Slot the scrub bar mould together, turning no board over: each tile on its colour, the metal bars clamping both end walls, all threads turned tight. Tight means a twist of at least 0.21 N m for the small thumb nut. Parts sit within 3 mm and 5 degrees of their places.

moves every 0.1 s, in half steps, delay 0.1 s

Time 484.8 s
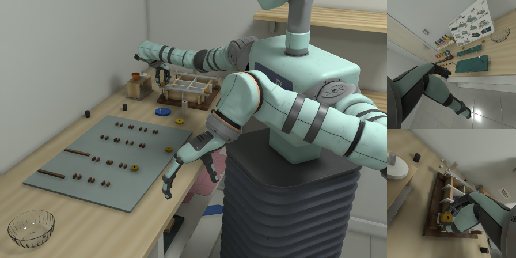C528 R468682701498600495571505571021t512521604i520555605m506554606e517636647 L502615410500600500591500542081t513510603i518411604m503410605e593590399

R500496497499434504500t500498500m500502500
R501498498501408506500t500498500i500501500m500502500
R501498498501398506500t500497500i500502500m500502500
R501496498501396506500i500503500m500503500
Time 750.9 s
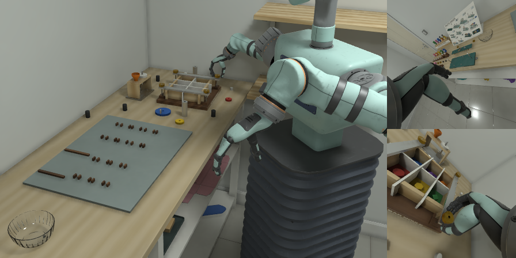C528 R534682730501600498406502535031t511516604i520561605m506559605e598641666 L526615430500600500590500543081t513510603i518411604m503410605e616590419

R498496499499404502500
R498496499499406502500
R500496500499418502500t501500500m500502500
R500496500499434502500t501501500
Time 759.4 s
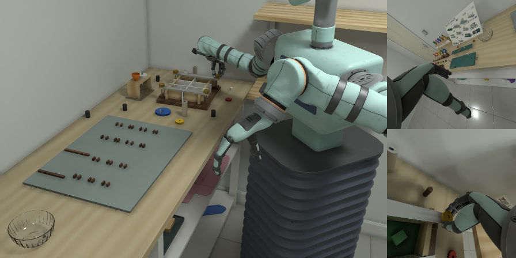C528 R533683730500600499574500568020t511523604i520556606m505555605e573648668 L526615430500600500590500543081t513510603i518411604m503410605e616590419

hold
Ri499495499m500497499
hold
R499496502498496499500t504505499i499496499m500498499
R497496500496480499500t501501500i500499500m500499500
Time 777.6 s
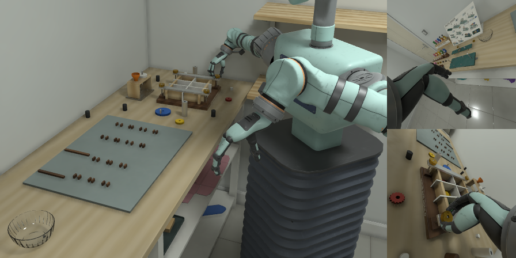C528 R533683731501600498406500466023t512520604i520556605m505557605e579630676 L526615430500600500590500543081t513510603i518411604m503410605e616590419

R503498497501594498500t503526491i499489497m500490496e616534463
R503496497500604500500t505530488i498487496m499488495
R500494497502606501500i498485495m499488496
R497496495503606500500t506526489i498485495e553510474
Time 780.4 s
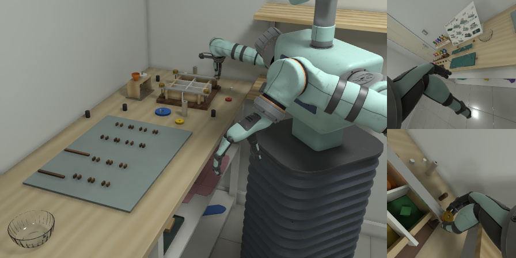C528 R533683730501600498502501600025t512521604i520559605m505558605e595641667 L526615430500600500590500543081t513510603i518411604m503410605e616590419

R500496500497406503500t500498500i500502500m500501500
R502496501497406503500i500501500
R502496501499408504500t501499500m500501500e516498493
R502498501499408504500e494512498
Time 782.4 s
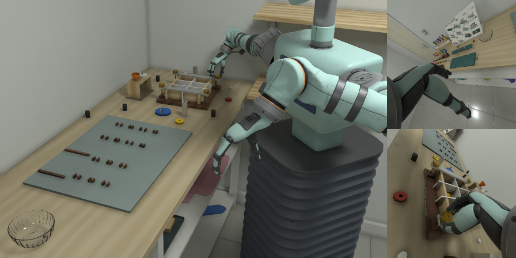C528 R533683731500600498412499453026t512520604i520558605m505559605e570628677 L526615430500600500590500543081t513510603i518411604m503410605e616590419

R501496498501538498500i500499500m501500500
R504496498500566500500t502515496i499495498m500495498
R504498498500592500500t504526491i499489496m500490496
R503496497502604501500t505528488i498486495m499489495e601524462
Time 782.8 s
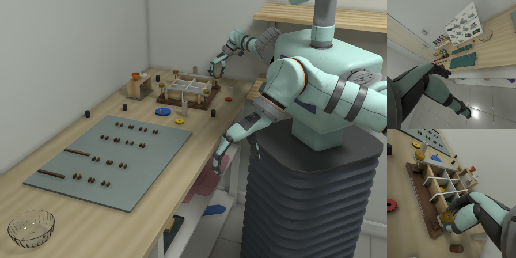C528 R533683731502600498400502500019t511523604i520556605m505555604e591635672 L526615430500600500590500543081t513510603i518411604m503410605e616590419

R500496497503606500500t505527489i498485495m499489496
R498496496503606500500t505524490e555494480
R498496496502606501500t505523492i498486496m500491497e522522479
R497496497500606500500t505520493i499487496
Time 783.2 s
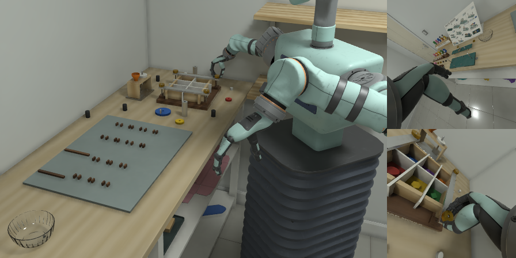C528 R534683731501600498431502572018t510525604i520556605m504555604e604637666 L526615430500600500590500543081t513510603i518411604m503410605e616590419

R497496500501606498500t505517494i499490497m501492497e473532496
R497496500503606497500t505514496i499492498m500494498
R497496500503608497500t505512497i499493499m500496499
R497496500503608497500t505511497i499493498
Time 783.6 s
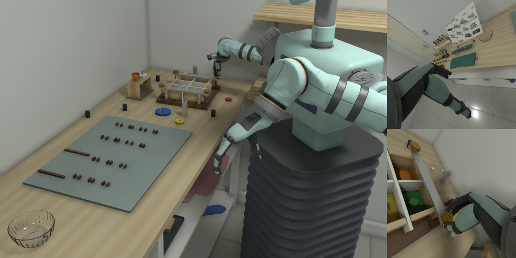C528 R534683731500600498505502600019t510523604i520556605m505555604e594644666 L526615430500600500590500543081t513510603i518411604m503410605e616590419

R497496500501604496500t505510498i499493498m500497499
R497496500501594496500i499494498
R497496500501580496500
R498496499500546497500t505512497
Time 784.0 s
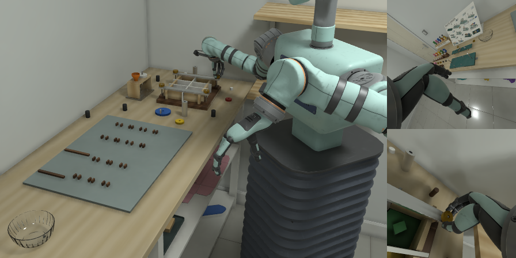C528 R534683731500600499569501573020t510522604i520555605m505555604e573651665 L526615430500600500590500543081t513510603i518411604m503410605e616590419

R498496499500516497500
hold
Rt505512497i498492498m500495498
R500498500500500500500t505513497
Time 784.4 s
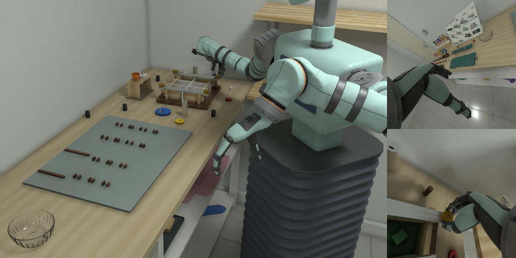C528 R533683730500600499574500567020t511523604i520556605m505555605e570652665 L526615430500600500590500543081t513510603i518411604m503410605e616590419

hold
R500496500
hold
R500498500498498499500t503511497i499492498
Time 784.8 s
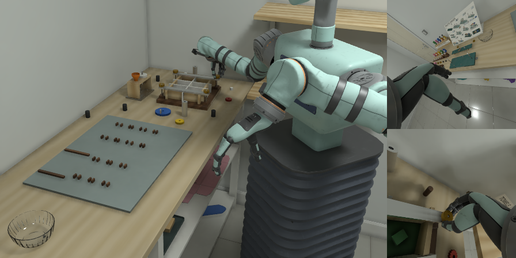C528 R533683730500600499574500567020t512524604i519556605m505555604e570652665 L526615430500600500590500543081t513510603i518411604m503410605e616590419

R500496500498486499500t501505499i500497499m500498499
R499496502498468499500t500499500i500501500m500501500
R499496502497442500500i500501500
R502496501497420500500t500498500i500502500m500502500
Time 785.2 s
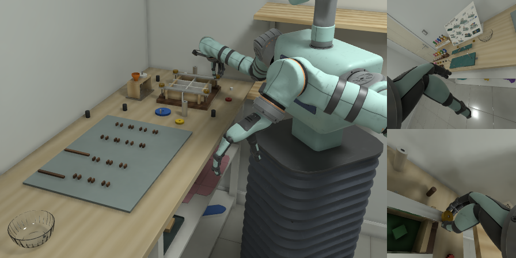C528 R533683730501600499555501583023t511522604i519558605m505557605e579650666 L526615430500600500590500543081t513510603i518411604m503410605e616590419

R503496500499410502500t500498500i500502500m500502500
R500496500497406503500t500497500i500503500m500503500
R500498500497406503500i500501500
R503498500499406502500t500498500m500501500
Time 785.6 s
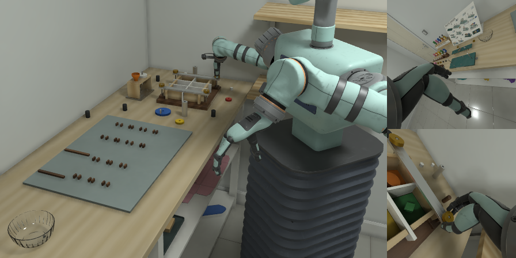C528 R533683730501600498488502599028t511520604i519561605m505560605e597642666 L526615430500600500590500543081t513510603i518411604m503410605e616590419

R504496501500406503500t501498500
R503496503499408504500t501499500
R503496503497408503500
R503498503499406502500m501500500e484496510
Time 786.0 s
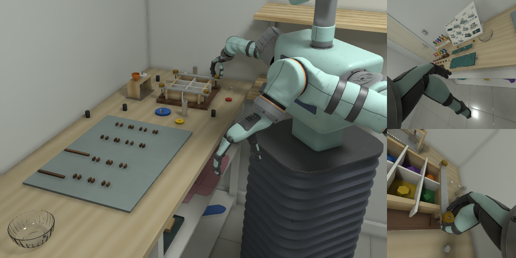C528 R533683730501600498432502574029t512518604i519560605m505560605e604637666 L526615430500600500590500543081t513510603i518411604m503410605e616590419

R500498503499406502500
R497498500497406503500
R498498499500408503500
R500496500500408503500
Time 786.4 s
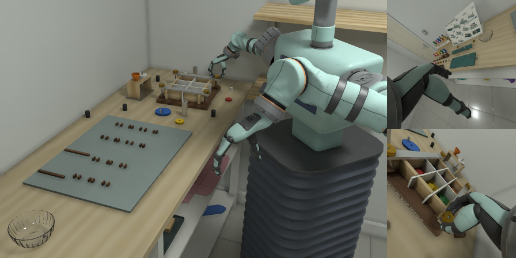C528 R533683731501600498400501502029t512518604i519560605m506560605e592635671 L526615430500600500590500543081t513510603i518411604m503410605e616590419

R500496500499416502500
R498496499500430500500
R500494497501456498500
hold
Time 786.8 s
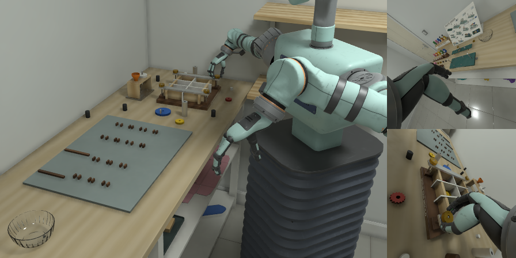C528 R533683731500600498412499453029t512518604i519560605m506560605e572628677 L526615430500600500590500543081t513510603i518411604m503410605e616590419

hold
R503496500500500500500
hold
hold
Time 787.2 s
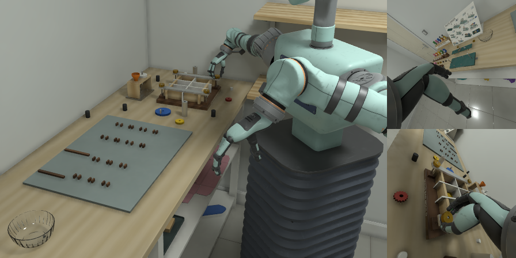C528 R533683731500600498412499452029t512518604i519560605m506560605e570628677 L526615430500600500590500543081t513510603i518411604m503410605e616590419

R501498498500502500500t500502500i501498500m500499501
R501498498500506500500t500505500i501495500m500496501
R503496500501520498500i500495500
R503496500501538498500t501503499i500499499m500499499
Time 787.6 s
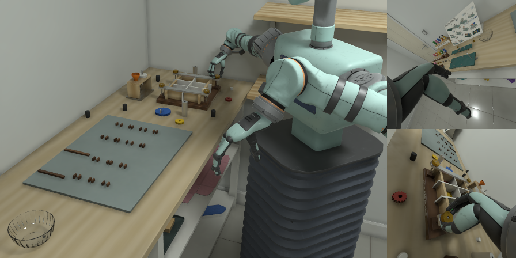C528 R533683731501600499409500458024t512521605i520557606m506557606e575629676 L526615430500600500590500543081t513510603i518411604m503410605e616590419

R501496498500566500500t502513496i499495498m499495497
R501496498500592500500t503522493i498490497m499491496
R503496497500604500500t504528489i498487496m499489495e600522460
R501496496503606500500t505528488i498486496m500490496
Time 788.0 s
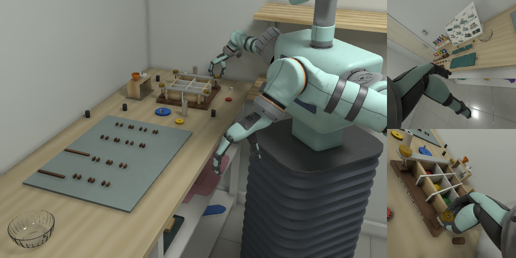C528 R534683731502600498401502511019t511524604i520556605m505554604e592634672 L526614430500600500590500543081t513510603i518411604m503410605e616590419

R498496496503604500500i498484495m500488496e554504475
R498496496502604501500t505525490i498485495m500489496e524520481
R497496497500606500500t505522492i498486496m500490497
R497496497501608498500t505519494i499489497m500492497e474524500
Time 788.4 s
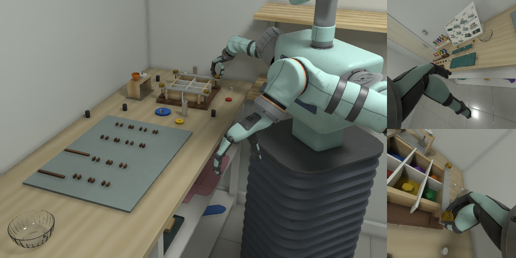C528 R534683731501600497447503585018t510525604i520556605m505555604e603637666 L526615430500600500590500543081t513510603i518411604m503410605e616590419

R496496499503608497500t505515496i499491498m500494498
R497496500503606497500t505511497i499493498m500495498
R497496500503606497500t506509498i499495499m500497499
R497496500501604496500t505507498i499496499m500498499
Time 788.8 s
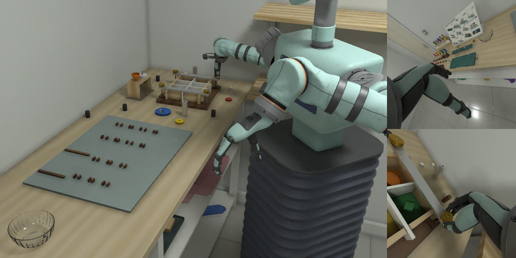C528 R534683730499600498525502597019t510523604i521556605m505555604e590644667 L526615430500600500590500543081t513510603i518411604m503410605e616590419

R497496500501594496500t505507499
R497496500501580496500t505508498
R498496499500548497500t505511497i499494498m500496499
Rt505512497
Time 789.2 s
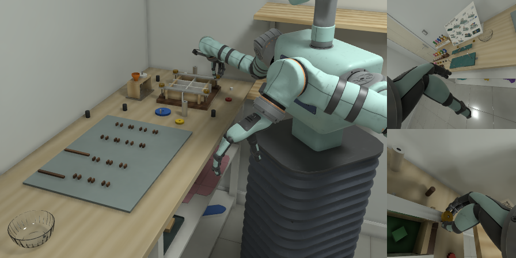C528 R533683730500600499573501568020t511523604i520556605m505556605e572650666 L526615430500600500590500543081t513510603i518411604m503410605e616590419

Rt505512497i498492498m500495498
Rt505513496m500494498
R499496502498496499500t504510497i499494498m500496498
R499496502498484499500t501503499i500498499m500499499
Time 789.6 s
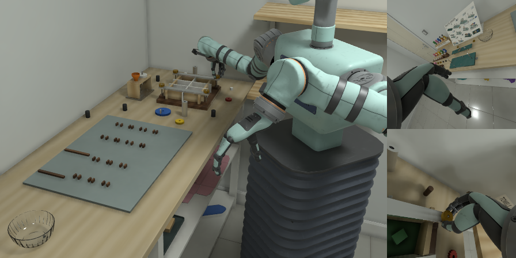C528 R533683730500600499573501568019t512523604i520556605m505555604e572650666 L526615430500600500590500543081t513510603i518411604m503410605e616590419

R500496500500466500500t500499500i501500500m500501500
R500496500500438500500t500499500i500501500m500502500
R500496500497416500500t500498500i500502500m500502500
R500496500497408500500t500498500i500502500m500502500
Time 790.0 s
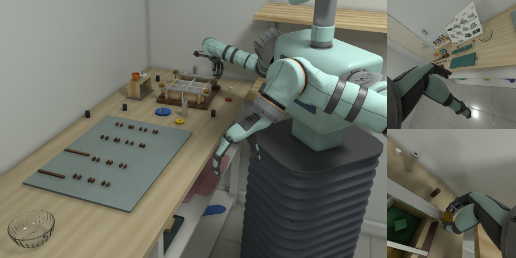C528 R533683730501600499537501593024t511522604i520559605m505558605e586646667 L526615430500600500590500543081t513510603i518411604m503410605e616590419

R501496498497406503500t500497500i500502500m500502500
R503498500499406504500t500498500i500501500
R502496501499408504500
R502496501497408503500t500499500
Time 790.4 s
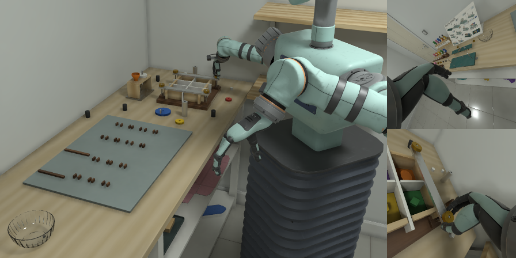C528 R533683730501600498467502594028t511519604i520560605m505560605e601639666 L526615430500600500590500543081t513510603i518411604m503410605e616590419

R503498500499406502500
R502498501499408504500e502486507
R502498504497408503500t501499500
R502498501499408502500
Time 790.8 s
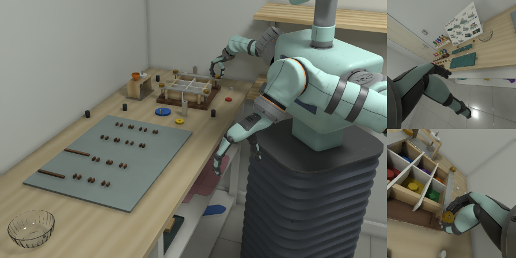C528 R534683730501600498414502550028t511519604i520560605m505560605e602635668 L526615430500600500590500543081t513510603i518411604m503410605e616590419

R500496500500406503500e441506521
R498496499500406503500m500501500
R498496499499408502500
R500496500499418502500
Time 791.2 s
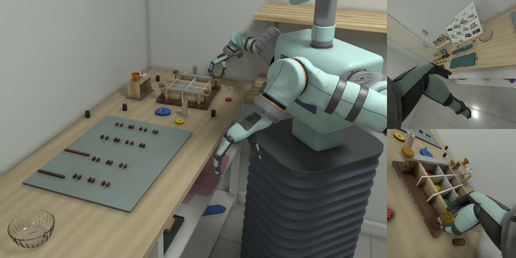C528 R534683730500600498402500482029t512518604i520560605m505561605e586633673 L526615430500600500590500543081t513510603i518411604m503410605e616590419

R498496499500434500500
R500496497501462498500
hold
hold
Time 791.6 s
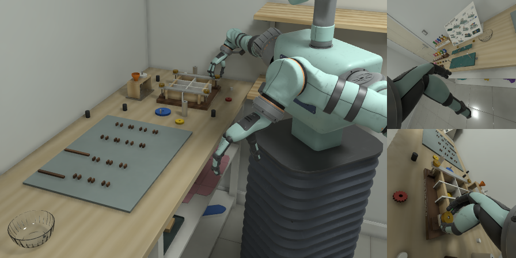C528 R533683730500600498412499452030t512518604i520560605m505561605e572628677 L526615430500600500590500543081t513510603i518411604m503410605e616590419

hold
hold
hold
R500496500500502500500t501504500i500495500m500496500
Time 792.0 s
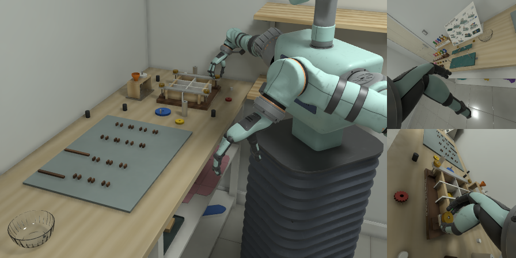C528 R533683730501600499412500452030t512518604i520560605m505561605e572628677 L526615430500600500590500543081t513510603i518411604m503410605e616590419

R501496498500506500500
R501498498500520500500
R501498498500538500500t500499500i499500500m500501500
R503496500500566500500t501514497i499494498m500495498
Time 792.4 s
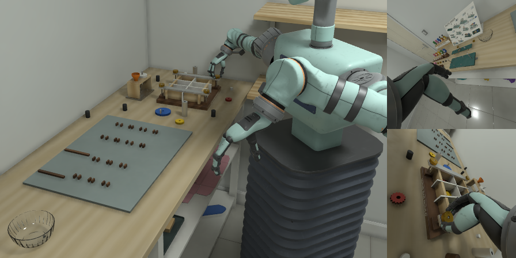C528 R533683730501600498406500467024t512520604i520556605m505557605e580631675 L526615430500600500590500543081t513510603i518411604m503410605e616590419

R503496500501592498500t503528490i498487495m500488495
R503496497501604498500t505535484i498482493m499484493
R501496496502606501500t505531486m499487495e582500469
R498496496502604501500t506529487i497482494m499486495e553512471
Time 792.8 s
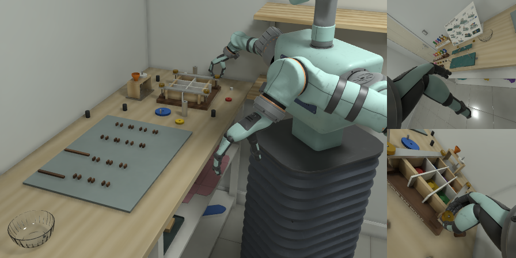C528 R534683731502600498408502540018t510525603i521555605m505555604e601634669 L526615430500600500590500543081t513510603i518411604m503410605e616590419

R498496496503606500500t507525490i497484495m500488496e522522479
R498496499501606498500t507521492i497488496m500490496
R498496499501606498500t507516495i497490497m500492497
R498496499501608498500t506512497i498492498m500495498
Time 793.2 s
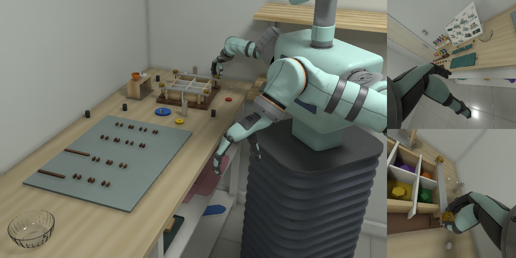C528 R534683730501600497465503594019t511524604i520556605m505555604e602638666 L526615430500600500590500543081t513510603i518411604m503410605e616590419

R498496499503608497500t505509498i498493498m500496499e431536508
R498496499503606497500t504507498i499494498m500497499
R498496499501604496500
R498496499501594496500t503510498i499491498m500496499
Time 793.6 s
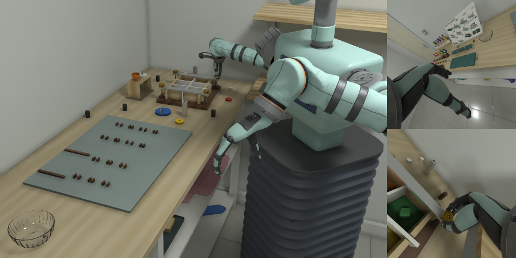C528 R534683730499600498543502590020t513523604i520556605m505555604e585646667 L526615430500600500590500543081t513510603i518411604m503410605e616590419

R498494499501580496500t502514496i499490497m500494498
R498494499500546497500t503518495i498488497m500493498
R501496498500516497500t503517495
Rt504515496i498489497
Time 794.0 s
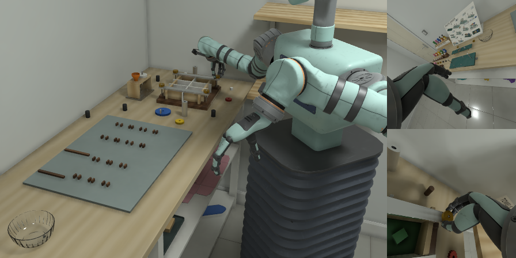C528 R533683730500600498574501568019t512524604i520556605m505555605e572650666 L526615430500600500590500543081t513510603i518411604m503410605e616590419

Rt503511497i499491498m500496498
R500496500500496500500t502506499i499495499m500498499
R500496500500482500500t500502500i500498500m500499500
R501496498500466500500t499500500i499500500m500501500
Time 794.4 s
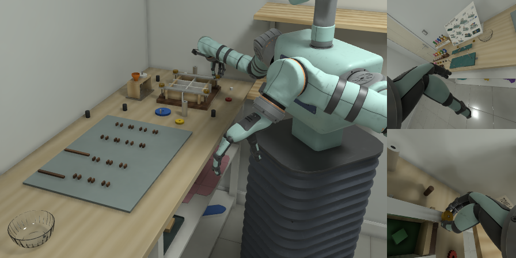C528 R533683730501600499569500572021t513523604i520557606m505556605e574649667 L526615430500600500590500543081t513510603i518411604m503410605e616590419

R501496498499440502500t500499500i500501500
R500498500499418502500t500499500i500502500m500502500
R500496500499410502500t500498500m500502500
R501496498497408503500t500497500i500502500m500503500
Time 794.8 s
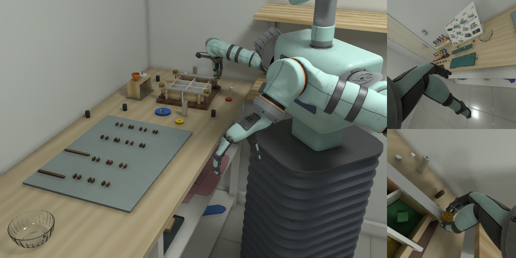C528 R533683730502600498521501598025t513521604i520559606m505558605e591643667 L526615430500600500590500543081t513510603i518411604m503410605e616590419

R501496498499408504500i500502499
R503496500499408504500
R503498500497408503500
R502498501497410503500
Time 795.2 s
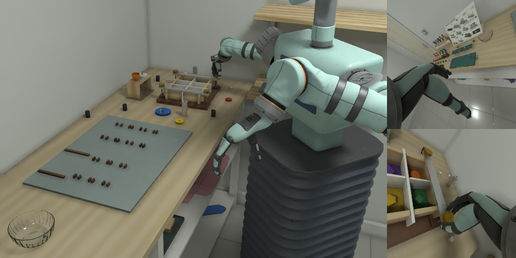C528 R533683730502600498452502587029t513519604i520561605m505561605e603636666 L526615430500600500590500543081t513510603i518411604m503410605e616590419

R502496501499410504500
R502496501499408504500e484498510
R500496503499408502500t500499500
R499498502499410502500
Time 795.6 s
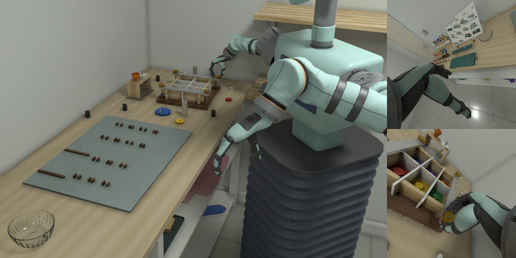C528 R534683730501600498407502536029t513519604i520561605m505560605e601634668 L526615430500600500590500543081t513510603i518411604m503410605e616590419

R498498499500420503500
R498496499500434503500m501500500
R498494499499462502500
R500496497500488500500
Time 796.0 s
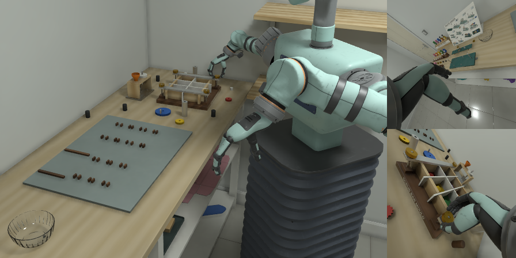C528 R533683730500600498401500489030t513518604i520561605m505560605e589633673 L526615430500600500590500543081t513510603i518411604m503410605e616590419

hold
hold
hold
hold
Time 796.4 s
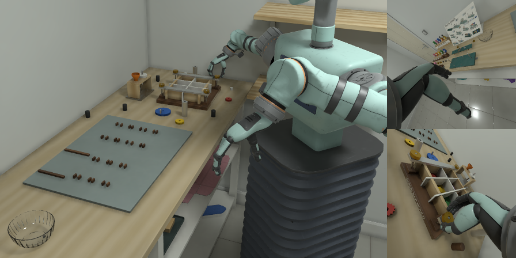C528 R533683730500600498401500489030t512518604i520561605m506560605e589633673 L526615430500600500590500543081t513510603i518411604m503410605e616590419

R502498501
hold
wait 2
R501498498500502500500t500505500i500496500m500496500
R500498500500506500500
